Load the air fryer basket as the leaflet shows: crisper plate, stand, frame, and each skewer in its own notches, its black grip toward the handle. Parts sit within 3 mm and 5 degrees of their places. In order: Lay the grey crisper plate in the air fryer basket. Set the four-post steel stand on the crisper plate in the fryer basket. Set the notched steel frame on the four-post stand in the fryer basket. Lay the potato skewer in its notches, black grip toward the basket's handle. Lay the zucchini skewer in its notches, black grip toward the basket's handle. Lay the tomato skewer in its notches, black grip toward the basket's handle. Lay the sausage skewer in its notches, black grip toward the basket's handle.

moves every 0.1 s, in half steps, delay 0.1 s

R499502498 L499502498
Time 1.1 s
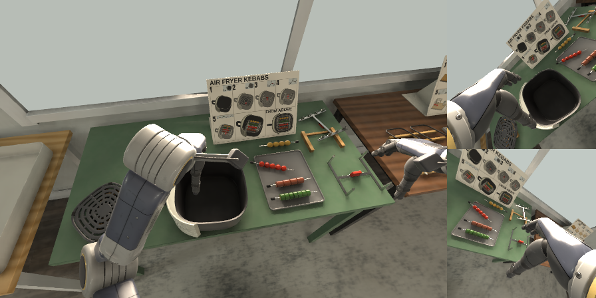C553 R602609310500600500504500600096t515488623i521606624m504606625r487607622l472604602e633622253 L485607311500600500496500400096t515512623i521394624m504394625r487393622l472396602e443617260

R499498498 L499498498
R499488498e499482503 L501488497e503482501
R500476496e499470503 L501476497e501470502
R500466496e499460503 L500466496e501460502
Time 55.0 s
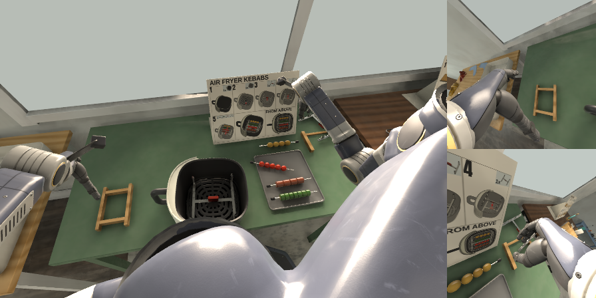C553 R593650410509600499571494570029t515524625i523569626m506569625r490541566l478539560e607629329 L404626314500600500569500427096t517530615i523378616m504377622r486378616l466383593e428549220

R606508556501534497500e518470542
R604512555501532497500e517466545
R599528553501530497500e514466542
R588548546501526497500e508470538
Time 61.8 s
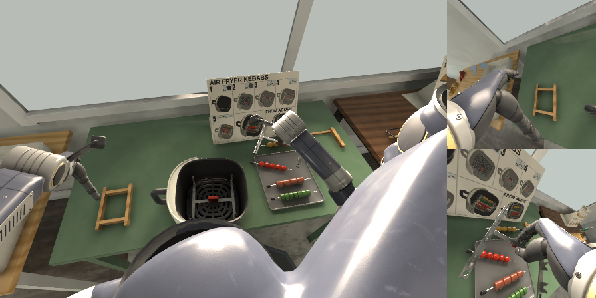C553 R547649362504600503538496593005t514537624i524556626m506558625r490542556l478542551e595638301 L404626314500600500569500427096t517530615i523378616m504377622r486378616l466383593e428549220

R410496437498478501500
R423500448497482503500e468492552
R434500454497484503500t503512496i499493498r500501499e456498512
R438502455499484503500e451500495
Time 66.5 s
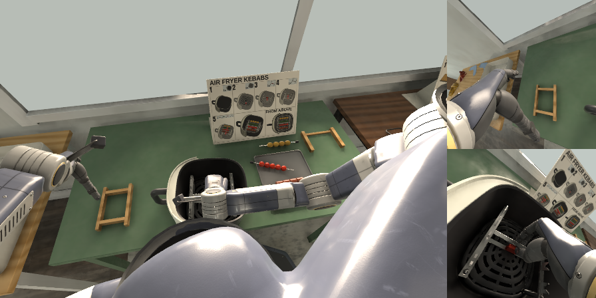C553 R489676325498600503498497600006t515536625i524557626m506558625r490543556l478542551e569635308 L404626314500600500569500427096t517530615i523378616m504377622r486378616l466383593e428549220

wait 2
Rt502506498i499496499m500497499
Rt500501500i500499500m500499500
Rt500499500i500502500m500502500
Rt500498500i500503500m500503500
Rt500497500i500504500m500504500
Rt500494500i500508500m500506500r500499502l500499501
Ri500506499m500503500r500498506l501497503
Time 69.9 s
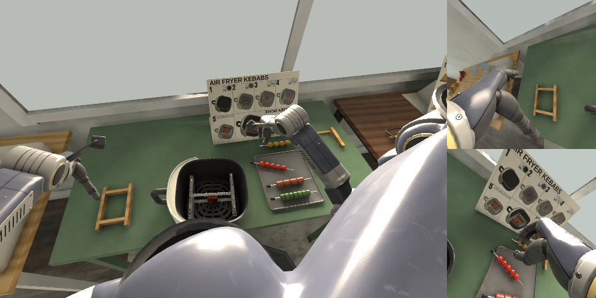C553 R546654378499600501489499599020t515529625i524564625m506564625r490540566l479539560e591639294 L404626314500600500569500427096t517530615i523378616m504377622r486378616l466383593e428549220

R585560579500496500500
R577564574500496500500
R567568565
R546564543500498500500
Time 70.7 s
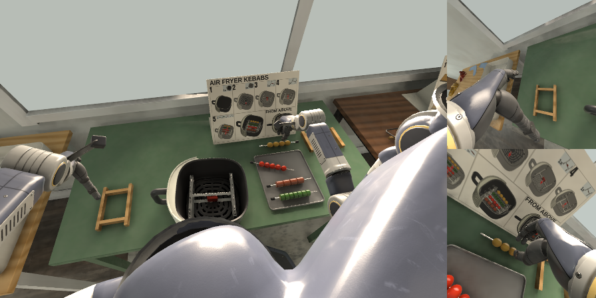C553 R567675397500600500486500599020t515529625i524564625m506564625r490540566l479539560e589639296 L404626314500600500569500427096t517530615i523378616m504377622r486378616l466383593e428549220

R500504500
hold
hold
hold
hold
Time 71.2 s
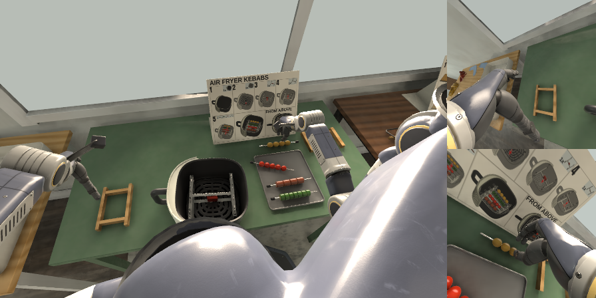C553 R567676397500600500486500599020t515529625i524564625m506564625r490540566l479539560e589639296 L404626314500600500569500427096t517530615i523378616m504377622r486378616l466383593e428549220

R501502497
hold
hold
hold
R500512500t500493500i500508500m500508500
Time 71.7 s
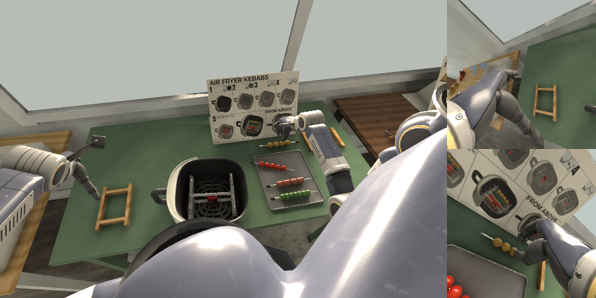C553 R567676397500600500486500599020t515529625i524564625m506564625r490540566l479539560e589639296 L404626314500600500569500427096t517530615i523378616m504377622r486378616l466383593e428549220

R501524502t500492500
R501536502
R501544502499498498500
R502544499m500501500
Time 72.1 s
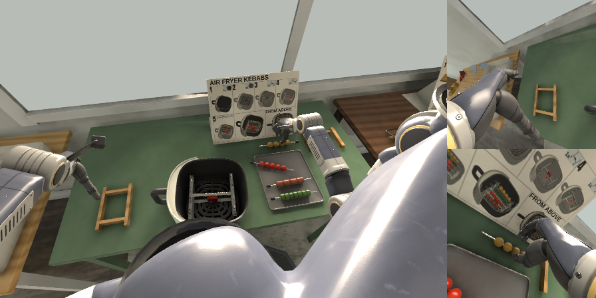C553 R567682397500600500486500599035t515522625i524572625m506572625r490540566l479539560e589639296 L404626314500600500569500427096t517530615i523378616m504377622r486378616l466383593e428549220

R502538499
R502530499
R502520499
R502510499
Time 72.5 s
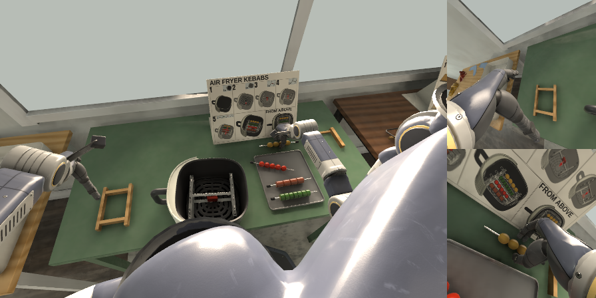C553 R567689397500600500485501599036t515521625i524572625m506572625r490540566l479539560e589639296 L404626314500600500569500427096t517530615i523378616m504377622r486378616l466383593e428549220

R502506499
R502504499
hold
hold
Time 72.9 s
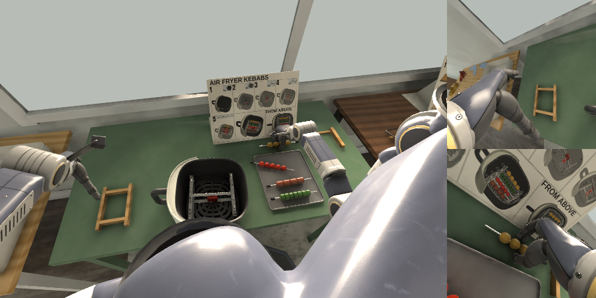C553 R566690397500600500485500599036t515521625i524572625m506572625r490540566l479539560e589639296 L404626314500600500569500427096t517530615i523378616m504377622r486378616l466383593e428549220

Rt500506500i500495500m500495500
hold
Rt500506500i500495500m500495500
Rt500505500i500495500m500495500
Rt500505500i500495500m500495500
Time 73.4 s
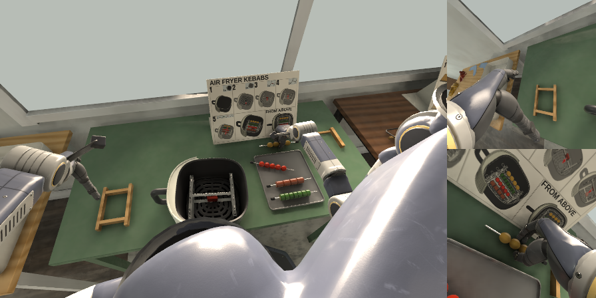C553 R567690397500600500485500599020t515529625i524565626m506565625r490540566l479539560e589639296 L404626314500600500569500427096t517530615i523378616m504377622r486378616l466383593e428549220

Rt500505500i500494500m500495500
Rt500505500i500494500m500495500
Rt500502500i499498500m500499500
Rt501506498i499497499m500499499r500500499l500500499
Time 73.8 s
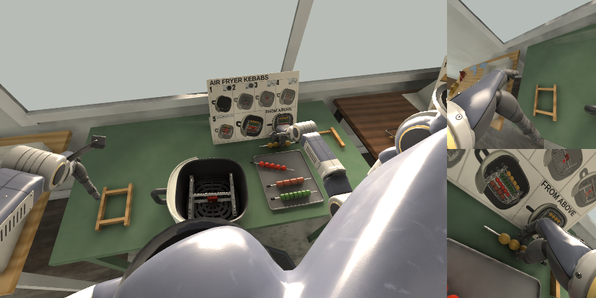C553 R567690397500600500485500599016t515530625i524562626m506561626r490540566l479539560e589639296 L404626314500600500569500427096t517530615i523378616m504377622r486378616l466383593e428549220

Rt501511496i499496498m500497498r500500497l500500497
Rt501513496i499494498m500495498
Ri499493498r500500497l501500497
Rt501507498i499495498m499497499r500500497
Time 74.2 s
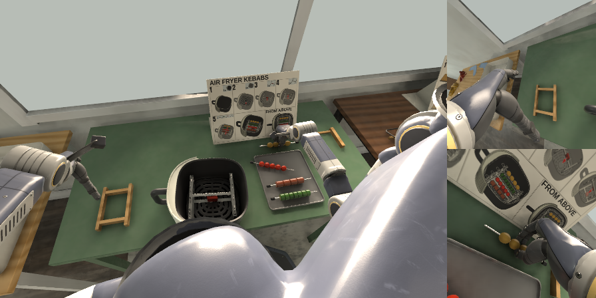C553 R567690397500600500485500599014t515533624i524562626m507561625r490540563l479539557e589639296 L404626314500600500569500427096t517530615i523378616m504377622r486378616l466383593e428549220

Rr500500497l501501498
Rr500500497l500500498
Rr500500497l500500498
hold
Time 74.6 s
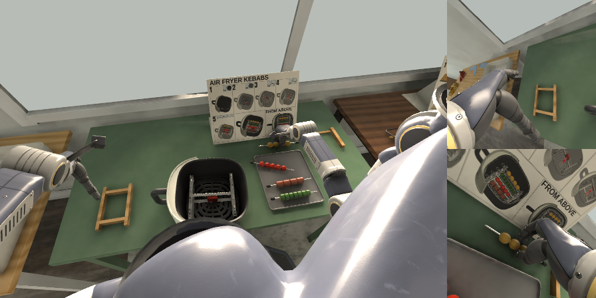C553 R567690397501600500485500599014t515532624i524562625m506561625r491540559l479540554e589639296 L404626314500600500569500427096t517530615i523378616m504377622r486378616l466383593e428549220

R502498499r499501498l500501498
R502488499
R498464494501494502500
R487430488500480500500r500502499l500501499
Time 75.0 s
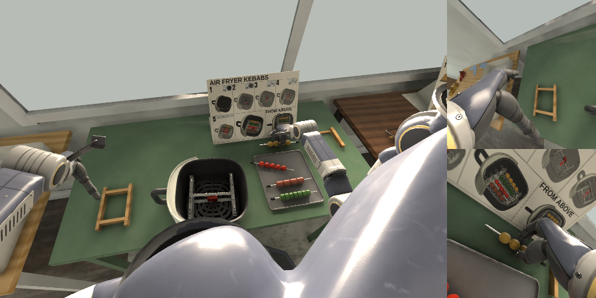C553 R566686397500600500483500599014t515532624i524562625m506561625r490540557l479541552e589639296 L404626314500600500569500427096t517530615i523378616m504377622r486378616l466383593e428549220

R475414479500464500500
R463420469500446500500t501510497m500496498
R456432463500436500500t501511497i499494498r500501499
R452440463500432500500
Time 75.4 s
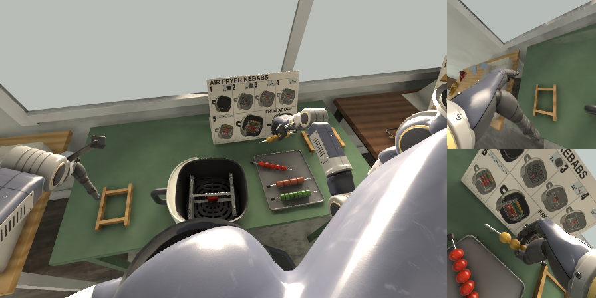C553 R557666390501600501443500582014t515532624i524562625m506561625r490542556l478542551e589639297 L404626314500600500569500427096t517530615i523378616m504377622r486378616l466383593e428549220

R452444463498430501500
R454446462498432501500
R454448462498432501500e500494556
R451454461498432501500
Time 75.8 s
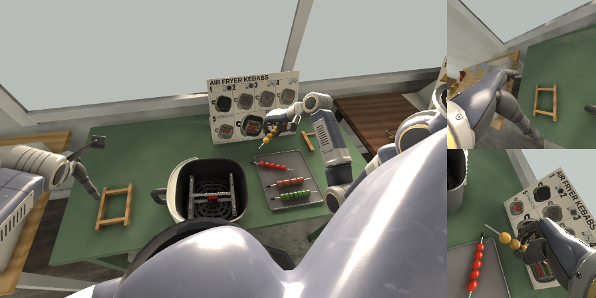C553 R547656383501600501413500549014t515532624i524562625m506561625r490543556l478542551e589638306 L404626314500600500569500427096t517530615i523378616m504377622r486378616l466383593e428549220

R451460461500432500500
R446468458498432501500
R445478455498432501500
R442486453498432501500
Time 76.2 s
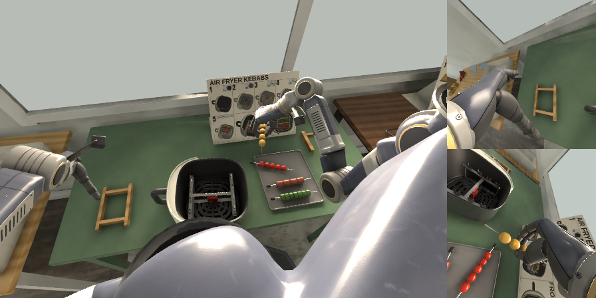C553 R535648374500600501400500498014t515532624i524562625m506561625r490543556l478542551e587636317 L404626314500600500569500427096t517530615i523378616m504377622r486378616l466383593e428549220

R439492452498434501500
R439496450500434500500
R439500450500432500500
R437502451499434503500
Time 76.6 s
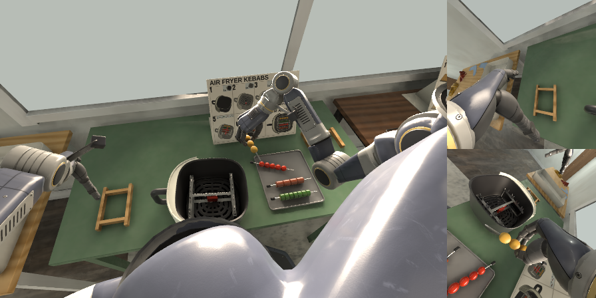C553 R518647362501600501418501443014t515532624i524562625m506561625r490543556l478542551e582632327 L404626314500600500569500427096t517530615i523378616m504377622r486378616l466383593e428549220

R436502449499434503500
R438500448500434500500
R439500450500434500500
R439502450498434501500
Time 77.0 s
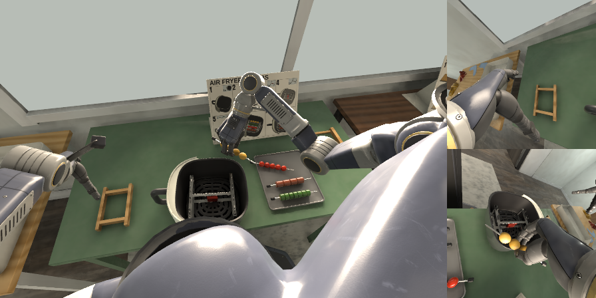C553 R503647351500600500457501410014t515532624i524562625m506561625r490543556l478542551e571625336 L404626314500600500569500427096t517530615i523378616m504377622r486378616l466383593e428549220

R439504450499436503500
R442506453501438502500
R451510461500448500500
R465518470500462500500
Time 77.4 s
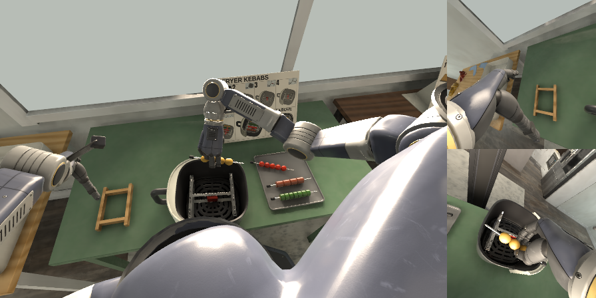C553 R492649343500600500496500400014t515532624i524562625m506561625r490543556l478542551e556615340 L404626314500600500569500427096t517530615i523378616m504377622r486378616l466383593e428549220

R480520482499476503500
R493514492499490503500
R501508497501498502500
hold
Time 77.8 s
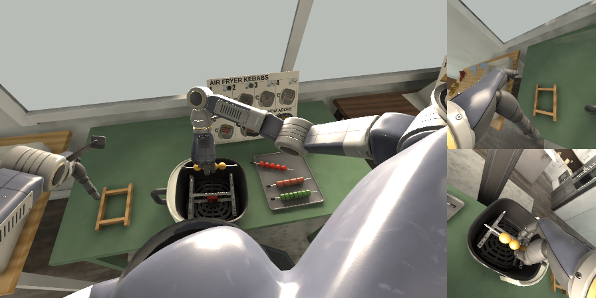C553 R489652340500600500507500400014t515532624i524562625m506561625r490543556l478542551e552612339 L404626314500600500569500427096t517530615i523378616m504377622r486378616l466383593e428549220

hold
R502500499500500500500
hold
hold
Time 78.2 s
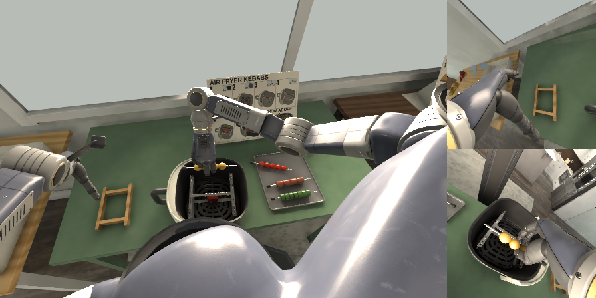C553 R489652340500600500507500400014t515532624i524562625m506561625r490543556l478542551e552612339 L404626314500600500569500427096t517530615i523378616m504377622r486378616l466383593e428549220

R506512498501498502500
R508528499500498504500
R508550499500498504500
R506568500500498504500
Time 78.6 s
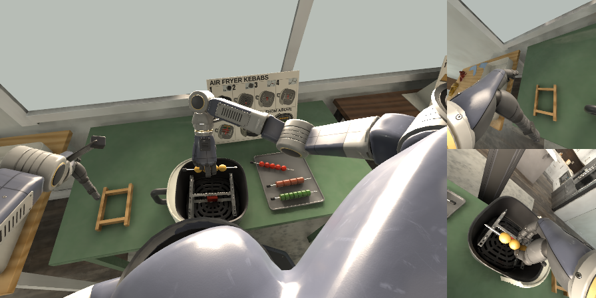C553 R489658340498600500509500400014t515532624i524562625m506561625r490543556l478542551e554614338 L404626314500600500569500427096t517530615i523378616m504377622r486378616l466383593e428549220

R504564499
R504548499
R502534499
R502524499
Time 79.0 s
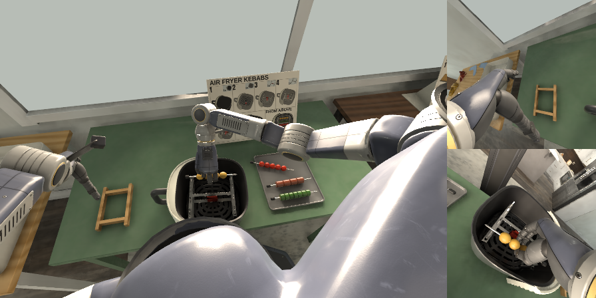C553 R489669340496600500509500400014t515532624i524562625m506561625r490543556l478542551e554616337 L404626314500600500569500427096t517530615i523378616m504377622r486378616l466383593e428549220

R502516499
R502510499500502500500
hold
hold
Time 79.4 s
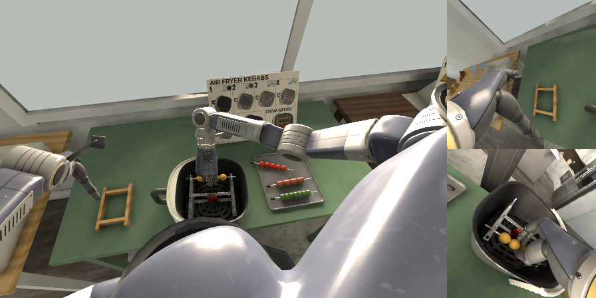C553 R489671340497600500508500400014t515532624i524562625m506561625r490543556l478542551e554616336 L404626314500600500569500427096t517530615i523378616m504377622r486378616l466383593e428549220

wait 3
Rt500506498i500497499m500498499
Rt501500500i500499500m500499500
Rt500498500i500501500m500501500
Rt500498500i500503500m500503500
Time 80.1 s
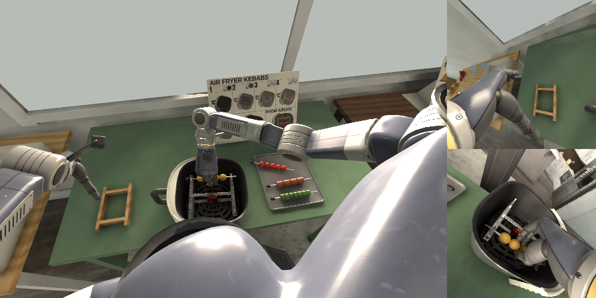C553 R489671340497600500508500400017t515530624i524563625m506562625r490543556l478542551e554616336 L404626314500600500569500427096t517530615i523378616m504377622r486378616l466383593e428549220

Rt500498500i500504500m500504500
Rt500498500i500502500
Rt500498500r500499502l500499501
Rr500499504l501497503
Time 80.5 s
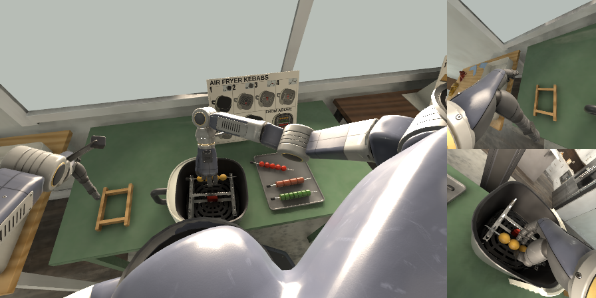C553 R489671340497600500508500400022t515528624i524565625m506566625r490542557l478541552e554616336 L404626314500600500569500427096t517530615i523378616m504377622r486378616l466383593e428549220

Ri500501500r500497505l500498505
Rm500501500r500499506l500499503
Rl500500502
Rr500501503l501500502
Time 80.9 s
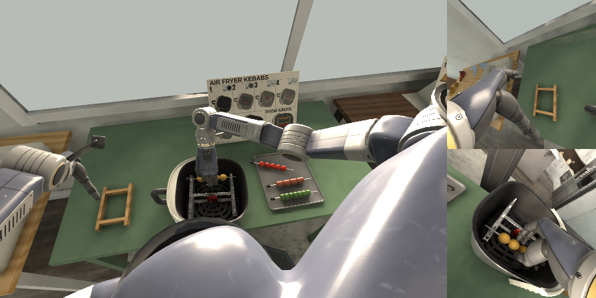C553 R489671340497600500508500400023t515528624i524566625m506566625r490540563l478539556e554616336 L404626314500600500569500427096t517530615i523378616m504377622r486378616l466383593e428549220

Rr500500502
R504492499r500500502l500500502
R504472499l500500502
R504440500
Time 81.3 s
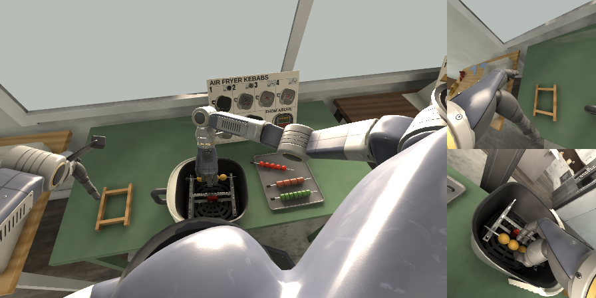C553 R490667340497600500508500400023t515528624i524566625m506566625r490541566l479539559e554616337 L404626314500600500569500427096t517530615i523378616m504377622r486378616l466383593e428549220

R508408499
R529400498e518496521
R564416493e551504532
R595448492499498498500e583506544
